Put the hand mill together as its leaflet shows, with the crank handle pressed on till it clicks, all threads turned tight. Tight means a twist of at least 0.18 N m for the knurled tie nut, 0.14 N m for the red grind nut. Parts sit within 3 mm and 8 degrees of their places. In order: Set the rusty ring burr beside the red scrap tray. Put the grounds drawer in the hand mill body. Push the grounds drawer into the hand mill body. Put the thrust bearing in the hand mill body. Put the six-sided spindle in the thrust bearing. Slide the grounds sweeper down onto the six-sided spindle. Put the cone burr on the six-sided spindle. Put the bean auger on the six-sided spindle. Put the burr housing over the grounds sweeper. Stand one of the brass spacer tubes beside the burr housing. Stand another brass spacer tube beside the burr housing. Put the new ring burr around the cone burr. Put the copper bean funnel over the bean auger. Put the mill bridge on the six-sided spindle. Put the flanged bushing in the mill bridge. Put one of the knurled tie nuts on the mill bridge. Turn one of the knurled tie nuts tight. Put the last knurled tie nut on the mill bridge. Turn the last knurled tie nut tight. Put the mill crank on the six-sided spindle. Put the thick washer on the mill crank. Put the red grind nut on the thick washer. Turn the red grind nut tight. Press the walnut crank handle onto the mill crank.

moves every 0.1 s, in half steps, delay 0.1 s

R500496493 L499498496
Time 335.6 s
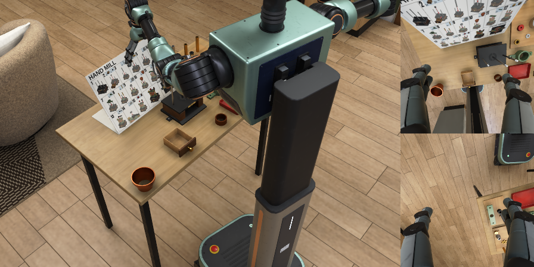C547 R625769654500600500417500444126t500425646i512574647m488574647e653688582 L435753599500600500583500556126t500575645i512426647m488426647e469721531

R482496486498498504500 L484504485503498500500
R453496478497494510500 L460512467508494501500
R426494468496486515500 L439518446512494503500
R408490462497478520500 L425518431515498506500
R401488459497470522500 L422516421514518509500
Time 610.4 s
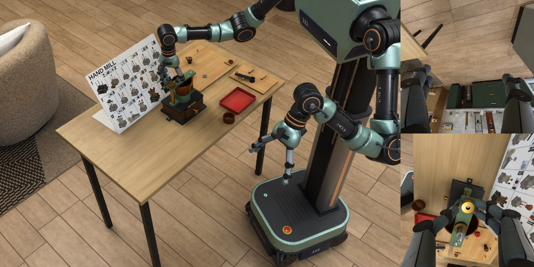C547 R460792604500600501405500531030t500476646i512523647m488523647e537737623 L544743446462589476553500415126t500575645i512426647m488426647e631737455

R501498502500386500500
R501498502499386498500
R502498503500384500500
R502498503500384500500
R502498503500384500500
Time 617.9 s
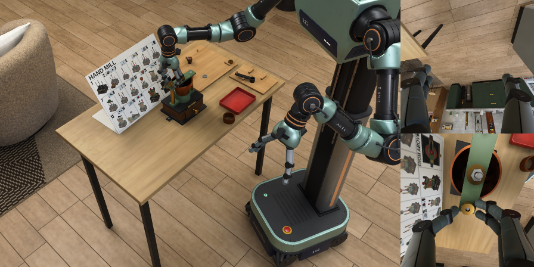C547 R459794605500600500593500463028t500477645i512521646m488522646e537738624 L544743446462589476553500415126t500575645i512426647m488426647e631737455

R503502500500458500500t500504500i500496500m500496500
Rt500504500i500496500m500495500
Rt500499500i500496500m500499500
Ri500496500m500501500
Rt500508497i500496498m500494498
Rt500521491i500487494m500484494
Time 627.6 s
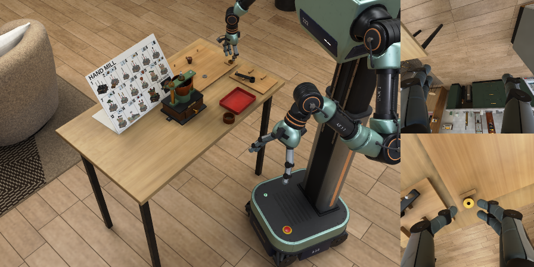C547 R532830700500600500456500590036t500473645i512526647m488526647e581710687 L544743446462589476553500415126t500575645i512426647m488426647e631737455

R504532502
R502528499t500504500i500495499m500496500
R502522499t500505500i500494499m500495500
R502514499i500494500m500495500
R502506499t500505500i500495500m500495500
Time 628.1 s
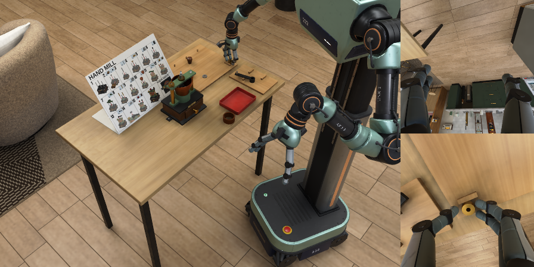C547 R532838701500600500456500590028t500477645i512522646m488522647e581719681 L544743446462589476553500415126t500575645i512426647m488426647e631737455

Rt500504500i500495500m500495500
Rt500504500i500495500m500495500
Rt500504500i500495500m500495500
Rt500501500i500499500m500499500
Rt500505498i500497498m500496498
Rt500510496i500493497m500493497
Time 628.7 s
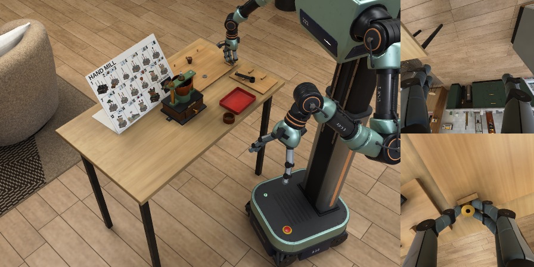C547 R532838701500600500456500590019t500481646i512517647m488518647e581720680 L544743446462589476553500415126t500575645i512426647m488426647e631737455

R503496500t500513495i500490496m500490496
R501488502
R501478502m500490497
R503472500
R503472498t500508498i500494499m500493498
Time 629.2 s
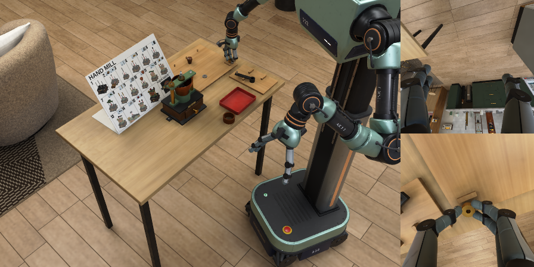C547 R532835701500600500456500590016t500483645i512515646m488517646e581718682 L544743446462589476553500415126t500575645i512426647m488426647e631737455

R502482499t500508497
hold
Ri500494498
hold
R502498499500498500500
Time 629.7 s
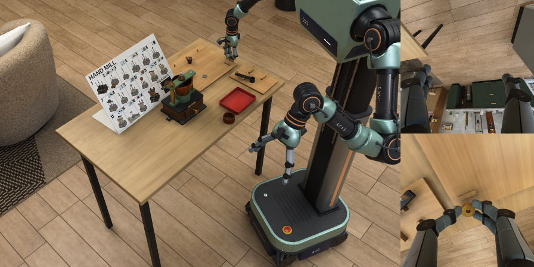C547 R532833701500600500456500590017t500482645i512515647m488517647e581714684 L544743446462589476553500415126t500575645i512426647m488426647e631737455

R499492496500490500500
R496488491500480500500
R492484486500470500500
R490482483500464500500
R488480481500462500500
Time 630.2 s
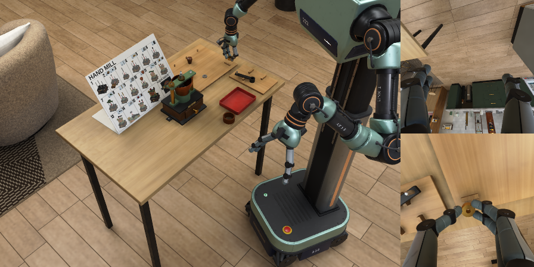C547 R530830698500600500441500581017t500482645i512515647m488517647e581712685 L544743446462589476553500415126t500575645i512426647m488426647e631737455

R487480480500462500500
R486482478500462500500
R486482478500462500500
R486482478498462501500
R486480478498462501500
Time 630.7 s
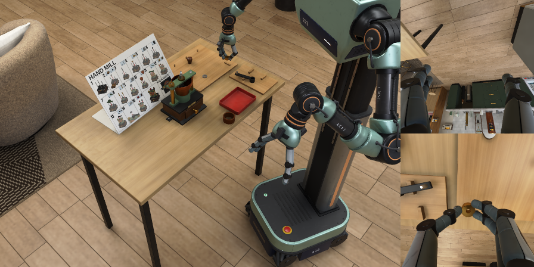C547 R526826693500600500417500555017t500482645i512515647m488517647e578708687 L544743446462589476553500415126t500575645i512426647m488426647e631737455

R486480478500462500500
R486482478500462500500
R485482476500460500500
R485482476500462500500
R485482476500462500500
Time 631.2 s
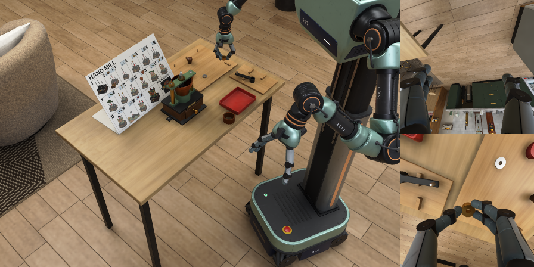C547 R521822687500600500402500522017t500482645i512515647m488517647e576705689 L544743446462589476553500415126t500575645i512426647m488426647e631737455

R485482476500462500500
R485482476500462500500
R486482478500462500500
R485480476500462500500
R485480476500462500500
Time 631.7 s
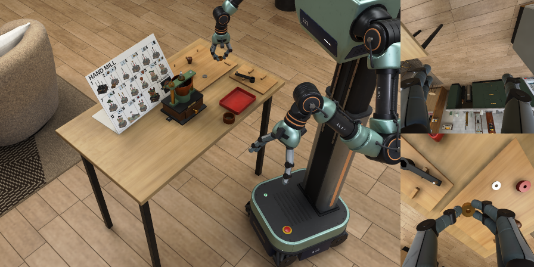C547 R517818682500600500400500490017t500482645i512515647m488517647e573703689 L544743446462589476553500415126t500575645i512426647m488426647e631737455

R485482476498462501500
R486482475498462501500
R486482475500462500500
R485482476500462500500
R485482476500462500500
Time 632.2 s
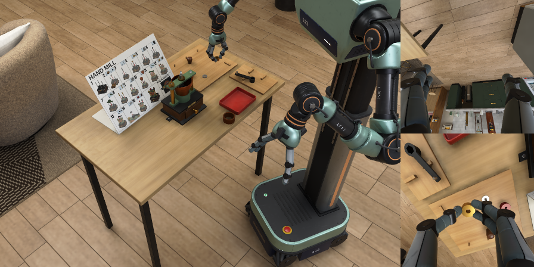C547 R513813675500600500410500456017t500482645i512515647m488517647e570701689 L544743446462589476553500415126t500575645i512426647m488426647e631737455

R485482476500462500500
R483482475500462500500
R483482475500462500500
R485480476500462500500
R486480475500462500500
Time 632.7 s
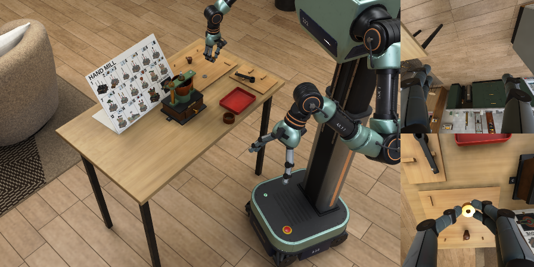C547 R507809668501600500434500425017t500482645i512515647m488517647e569703688 L544743446462589476553500415126t500575645i512426647m488426647e631737455

R485480474501462502500
R485482474498462501500
R485482474498462501500
R483482475500462500500
R483480475500462500500
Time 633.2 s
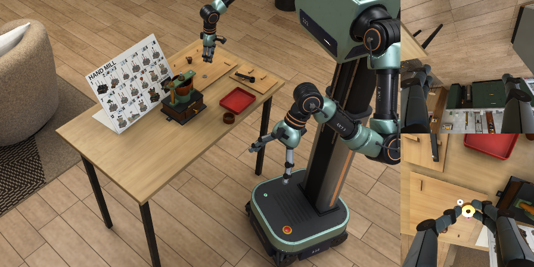C547 R503804661500600500465500406017t500482645i512515647m488517647e567705687 L544743446462589476553500415126t500575645i512426647m488426647e631737455

R485480474500462500500
R484480472501462502500
R484480472500462500500
R485480474500462500500
R485480474500462500500
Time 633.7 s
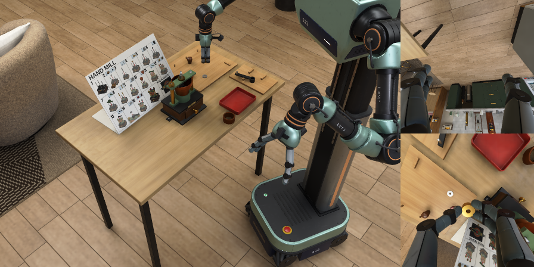C547 R498799654500600500500500400017t500482645i512515647m488517647e566711684 L544743446462589476553500415126t500575645i512426647m488426647e631737455

R484480472500464500500
R484480472500464500500
R484480472498462501500
R484478472498462501500
R485478471500460500500
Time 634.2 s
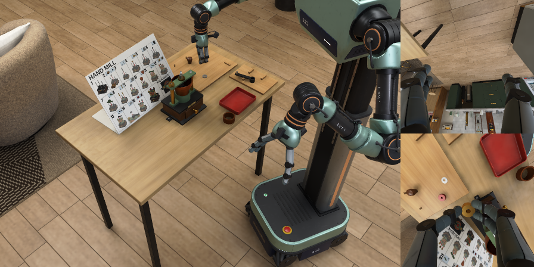C547 R493795647500600500535500406017t500482645i512515647m488517647e564717679 L544743446462589476553500415126t500575645i512426647m488426647e631737455

R485478474501462502500
R485478474501462502500
R486478475500462500500
R488478474500462500500
R486478475500462500500
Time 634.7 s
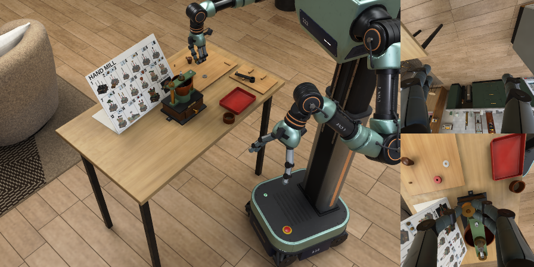C547 R488789640500600500565500424017t500482645i512515647m488517647e561723673 L544743446462589476553500415126t500575645i512426647m488426647e631737455

R486478475500462500500
R488480477500462500500
R488480477500462500500
R489482478500462500500
R488482481500462500500
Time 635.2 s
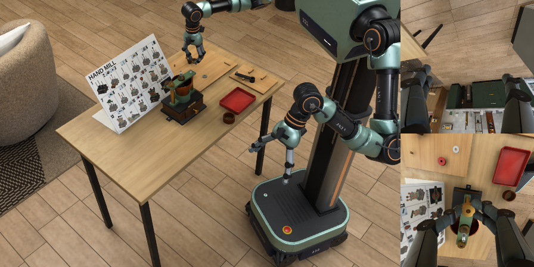C547 R484785634500600500586500449017t500482645i512515647m488517647e557728667 L544743446462589476553500415126t500575645i512426647m488426647e631737455

R490482483500462500500
R491486484498462501500
R494488485498462501500
R492488486500462500500
R493492488500462500500
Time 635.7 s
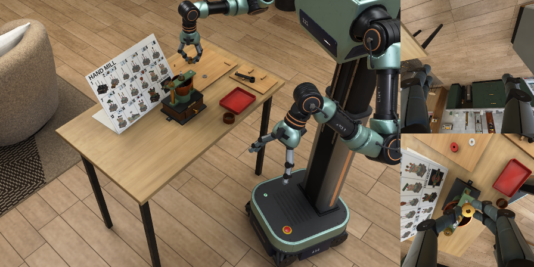C547 R481781629500600499599500486017t500482645i512515647m488517647e554731662 L544743446462589476553500415126t500575645i512426647m488426647e631737455

R496496491500464500500
R501500494501470502500
R500508497501478502500
R503514500500488500500
R503510500500494500500t500507498i500493497
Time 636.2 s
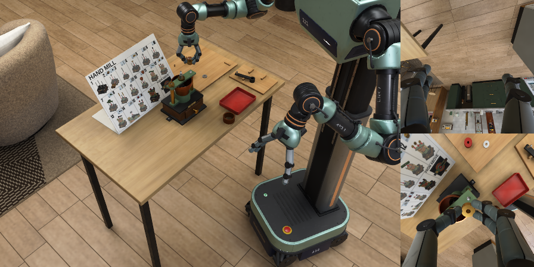C547 R480782627500600500599500513017t500482645i512515647m488517647e553733658 L544743446462589476553500415126t500575645i512426647m488426647e631737455

hold
hold
hold
R504514502
R502532503
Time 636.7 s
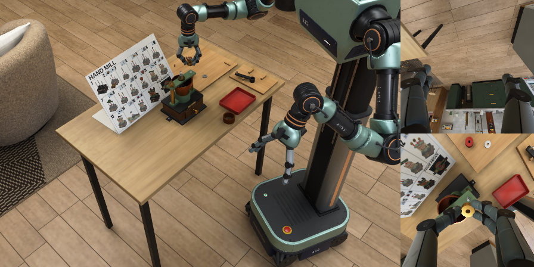C547 R480783627500600500599500515017t500482646i512515646m488517647e553734657 L544743446462589476553500415126t500575645i512426647m488426647e631737455

R502536503
R502530503
R504522502
R503512500
R503506500
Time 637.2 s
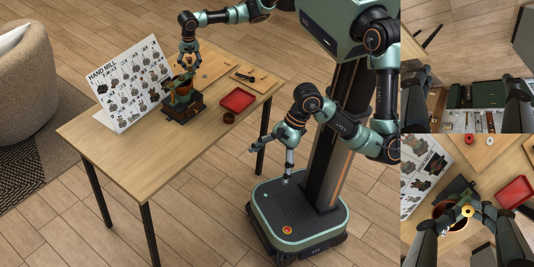C547 R480791628500600500599500515017t500482646i512515646m488516647e555736655 L544743446462589476553500415126t500575645i512426647m488426647e631737455

R503506500
R503508500
R501506502
Rt500509497i500495498
hold
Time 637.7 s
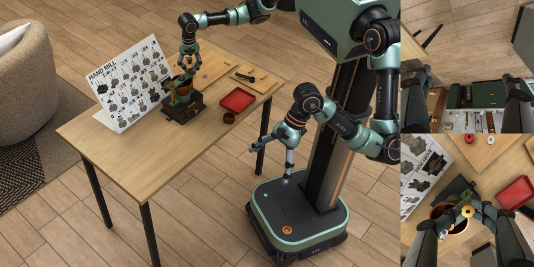C547 R480794628500600500599500515017t500482645i512515646m488517647e555737654 L544743446462589476553500415126t500575645i512426647m488426647e631737455

R503500500500502500500
hold
hold
R503500500500546500500
R503500500500594500500t500510496i500494498m500492497
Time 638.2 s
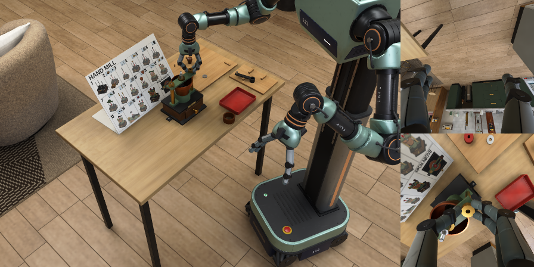C547 R480794628500600500600500510017t500482645i512515646m488517647e555737654 L544743446462589476553500415126t500575645i512426647m488426647e631737455

R504500502498614501500t500511496i500493498m500491497
R504500502498616501500t500512495i500492497m500490497
R504498499500616500500
R504498499500614500500
R503498498500616500500m500490496
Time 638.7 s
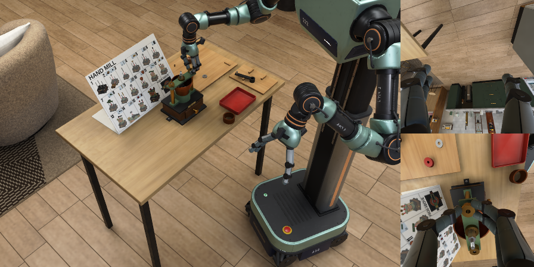C547 R481794628500600500559500419016t500482645i512515646m488517647e556737655 L544743446462589476553500415126t500575645i512426647m488426647e631737455

R503498498500616500500
R503498498500616500500
R502498499500616500500
R502498499500616500500
R500498497500618500500
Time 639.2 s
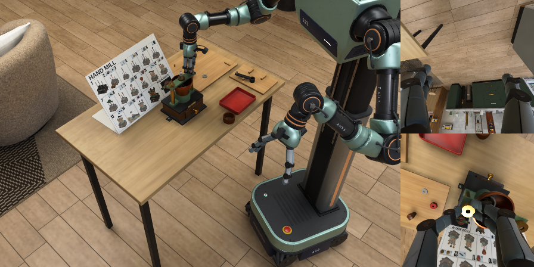C547 R481794627500600500457500410016t500482645i512515646m488516646e556737654 L544743446462589476553500415126t500575645i512426647m488426647e631737455

R500498497500616500500
R500498497500614500500
R500498500500616500500
R500498500500618500500
R500498500501616502500
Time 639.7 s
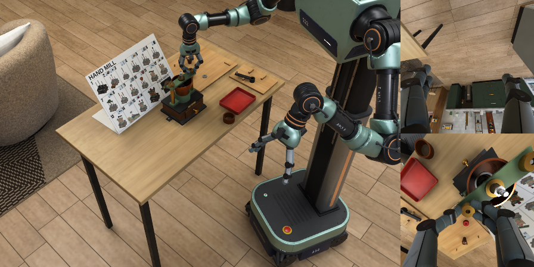C547 R481794627500600500401500484016t500482645i512514646m488516646e556738653 L544743446462589476553500415126t500575645i512426647m488426647e631737455

R500498500501614502500
R500498500500616500500
R498498501500618500500
R498498501500618500500
R500498503500618500500
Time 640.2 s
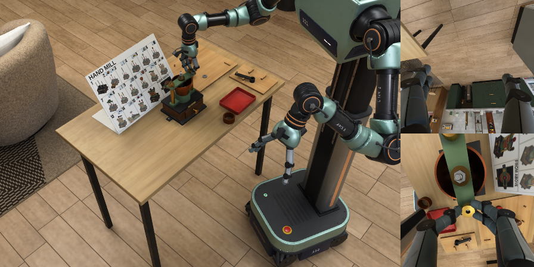C547 R480794627501600500447500585016t500482645i512514646m488517646e555738653 L544743446462589476553500415126t500575645i512426647m488426647e631737455

R500498503501614502500
R501498502501616502500
R502498503500618500500t500510496i500494498m500491497
R502498503500616500500t500504499i500497499m500496499
R502498503500612500500t500499500i500501500m500501500
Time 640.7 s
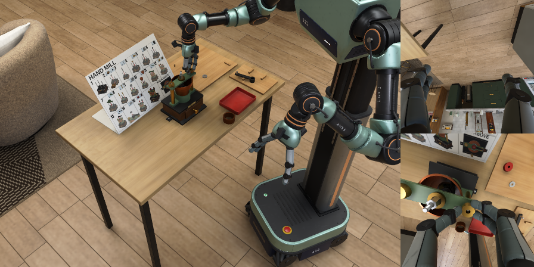C547 R480794627501600500549500587016t500482645i512514646m488517646e555738653 L544743446462589476553500415126t500575645i512426647m488426647e631737455

R503494500500548500500t500498500i500502500m500502500
R503490498500458500500t500497500i500503500m500503500
R502486496500400500500t500496500i500504500m500504500
R503486498500386500500i500504500
R503490498498384501500i500504500
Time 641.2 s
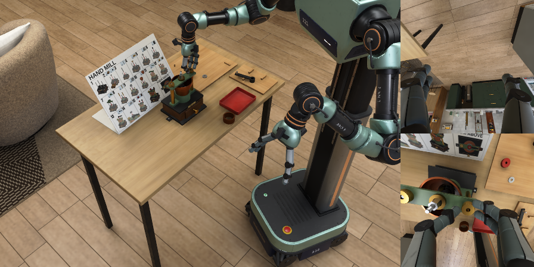C547 R480792627501600500538500592024t500478645i512518646m488521647e555737654 L544743446462589476553500415126t500575645i512426647m488426647e631737455

R504494499498384501500i500503500
R503498500500384500500t500499500i500503500
R503498500500386500500
R504498499500386500500
R506498501500384500500
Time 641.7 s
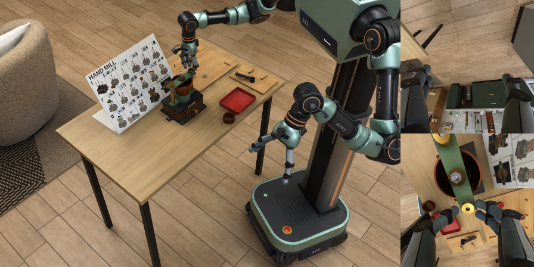C547 R480791627500600500437500578029t500476645i512523646m488522647e555737654 L544743446462589476553500415126t500575645i512426647m488426647e631737455

R506498501500384500500
R504498502500382500500
R504498502500384500500
R502498503500382500500
R501498502500384500500
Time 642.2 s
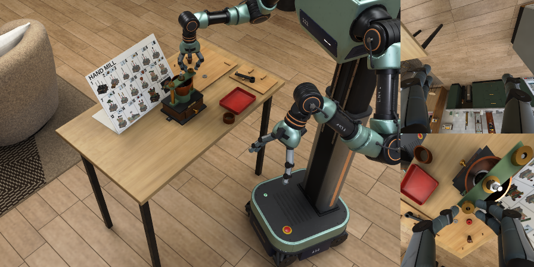C547 R481791627500600500401500483029t500476645i512523646m488522647e555737655 L544743446462589476553500415126t500575645i512426647m488426647e631737455

R501498502500384500500
R504498502500386500500
R502498503500382500500
R502498503500384500500
R500498503500382500500
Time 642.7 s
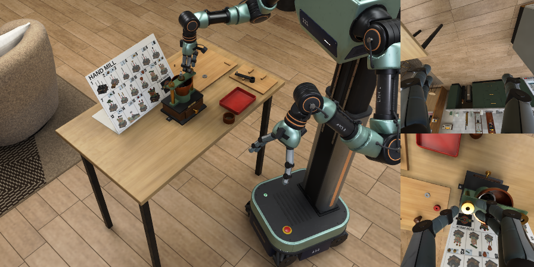C547 R481791627500600500468500405029t500476645i512523646m488522647e556737655 L544743446462589476553500415126t500575645i512426647m488426647e631737455

R501498502500384500500
R501498502500384500500
R501498502500384500500
R500500503500384500500
R498504501500382500500
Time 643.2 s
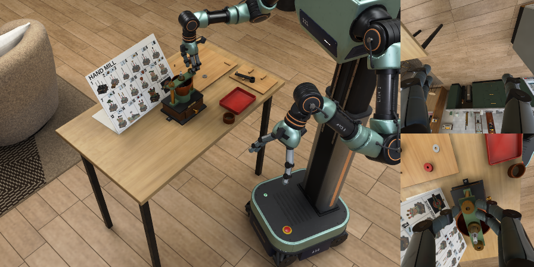C547 R481791628500600500567500426029t500476645i512523646m488522647e555736655 L544743446462589476553500415126t500575645i512426647m488426647e631737455

R500508500500384500500t500505500i500496500m500495500
R502510499500386500500
R502508499500406500500t500505500m500495500
R502502499500452500500t500505500i500496500m500495500
Rt500499500i500496501m500499500
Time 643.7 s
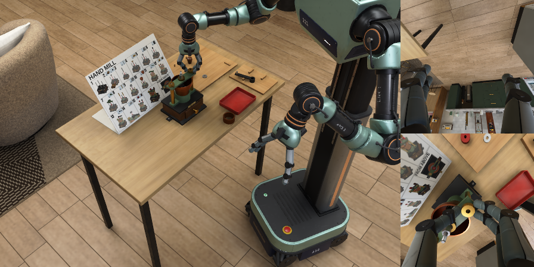C547 R480794628500600500599500512021t500481646i512519646m488518647e555737654 L544743446462589476553500415126t500575645i512426647m488426647e631737455

R503498500500498500500t500499500
Ri500495500
Ri500494500
R501500502498522501500t500504499i500497499m500497499
R501500502498566501500t500508498i500495498m500493498
R503498500500600500500t500510496i500494497m500492497
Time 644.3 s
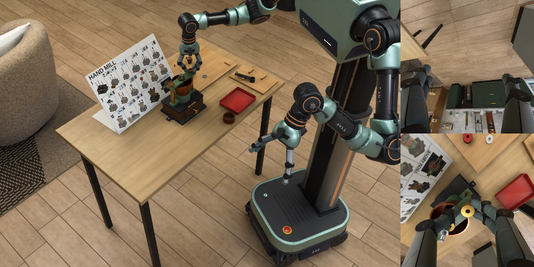C547 R480794628500600500600500508019t500480646i512515647m488518647e555737654 L544743446462589476553500415126t500575645i512426647m488426647e631737455

R503498498500614500500t500510496i500494497m500490496
R503498498501616502500t500511496i500493497m500489496
R502496499501616502500t500511496i500492497m500488496
R502496499500616500500
R502498499500616500500
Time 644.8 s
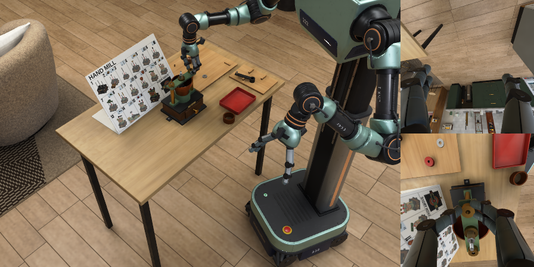C547 R481794628500600500569500428015t500483645i512513646m488517646e556737655 L544743446462589476553500415126t500575645i512426647m488426647e631737455

R500498497500616500500i500493497
R500496497500618500500
R499496498501616502500
R499498498501618502500
R500496500501616502500
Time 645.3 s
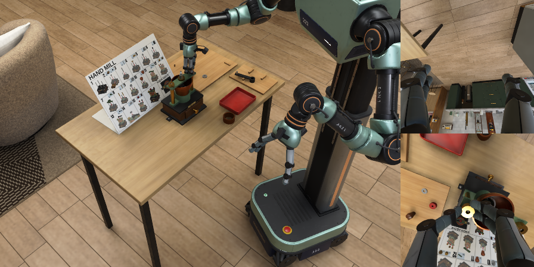C547 R481794627500600500459500409015t500483645i512513646m488517646e556738654 L544743446462589476553500415126t500575645i512426647m488426647e631737455

R500496500500616500500
R498498501500618500500
R498498501500616500500
R501496502501614502500
R501496502501616502500
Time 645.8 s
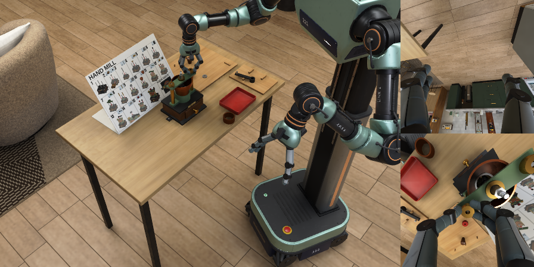C547 R481794626501600500400501491015t500482645i512513646m488517646e556738653 L544743445462589476553500415126t500575645i512426647m488426647e631737455

R500498503500616500500
R500498503500616500500
R501496502500618500500t500510496i500495498m500490496
R502498503500616500500t500511495i500494498m500489496
R502498503500614500500
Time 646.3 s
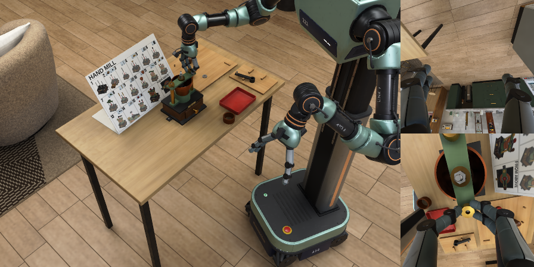C547 R480794627500600500445500584015t500482645i512513646m488517647e555738653 L544743446462589476553500415126t500575645i512426647m488426647e631737455

R502496503500614500500
R504496502500616500500
R504498502500616500500t500507498i500496499m500492498
R504498502500616500500t500502500i500499500m500498500
R503496500500594500500t500499500i500501500m500501500
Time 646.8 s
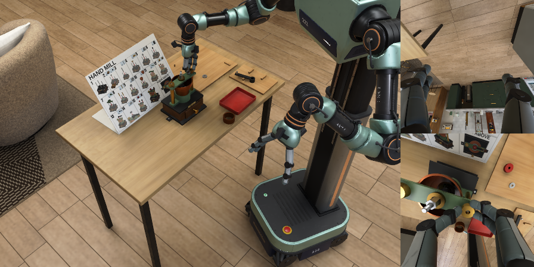C547 R480794627501600500547500588015t500482645i512513646m488517647e555737653 L544743446462589476553500415126t500575645i512426647m488426647e631737455

R503492498500514500500t500498500i500503500m500502500
R502488496500430500500t500497499i500504499m500504499
R502486496500392500500t500496500i500506500m500504500
R503488498500384500500t500496500i500507500m500504500
R503490498498382501500t500498500
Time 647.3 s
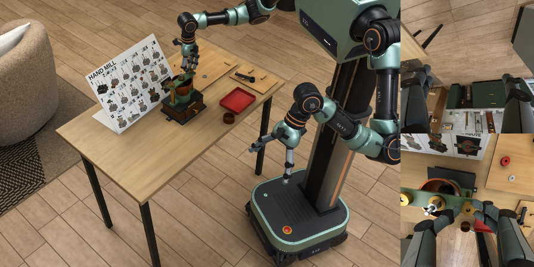C547 R480792627501600500541500591023t500478645i512517646m488521646e555737654 L544743446462589476553500415126t500575645i512426647m488426647e631737455

R504494499498382501500t500499500
R503498500500382500500
R503500500500386500500
R504498499500386500500
R506498501500382500500
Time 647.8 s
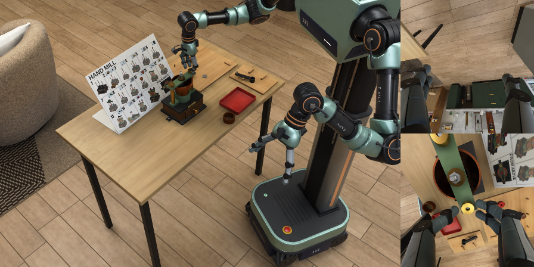C547 R480792627501600500440500580030t500476645i512523646m488523647e555737654 L544743446462589476553500415126t500575645i512426647m488426647e631737455

R506498501500382500500
R504498502498386501500
R504498502498382501500
R502498503500384500500
R502498503500384500500
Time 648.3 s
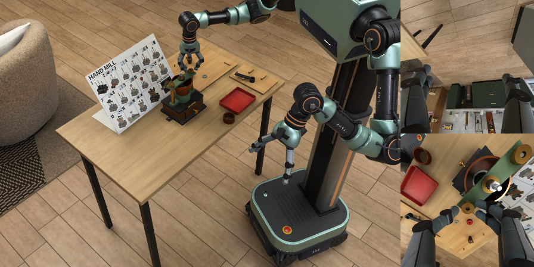C547 R481792627500600500401500484030t500476645i512523646m488523647e556737655 L544743446462589476553500415126t500575645i512426647m488426647e631737455

R501498502500382500500
R502498503500384500500
R502498503500386500500
R502498503500384500500
R501498502500384500500
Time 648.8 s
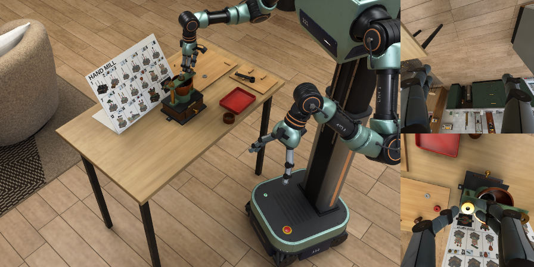C547 R481792627500600500466500406030t500476645i512523646m488523647e556737655 L544743446462589476553500415126t500575645i512426647m488426647e631737455

R501498502500386500500
R501498502500386500500
R500498503500386500500
R498502501500382500500
R500506500498382501500t500502500i500497500m500496500
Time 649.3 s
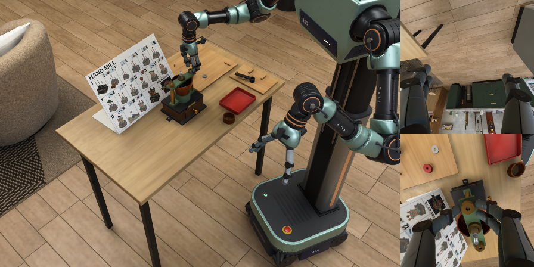C547 R481792628500600500566500424030t500476645i512523646m488523647e555736655 L544743446462589476553500415126t500575645i512426647m488426647e631737455

R500510500498384501500t500504500i500496500m500495500
R500510500501388502500i500496500m500495500
R502504499501424502500t500504500i500496500m500495500
R502500499500466500500t500504501i500496501m500495500
Rt500504500i500496500m500500499
